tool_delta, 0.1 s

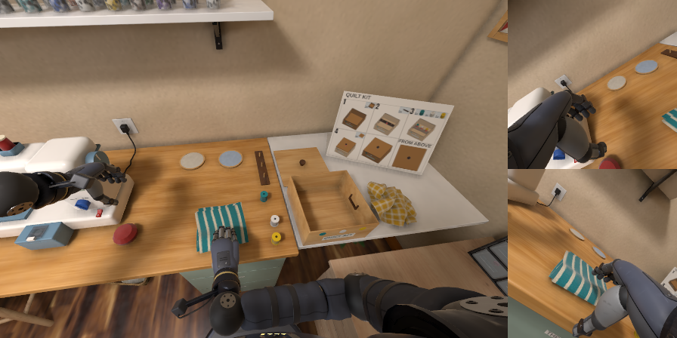R -103 618 215, -8 90 42, -16 -43 89, 94, tips 15 -8 124, 21 101 125, 4 101 126, -13 102 122, -28 99 105. L -380 431 311, 12 98 15, 13 14 -98, 55, tips 15 -12 124, 21 -81 125, 4 -82 125, -13 -82 122, -28 -84 110. Base. Head -8 48. Camera 657, 0 74 67, 100 0 0

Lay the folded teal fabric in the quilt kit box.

R500498506500500500500t500501500i500500500m500500500r500500500l500502499 L500500500500500500501t500500500i500501500m500501500r500501500l500501500 B500500500
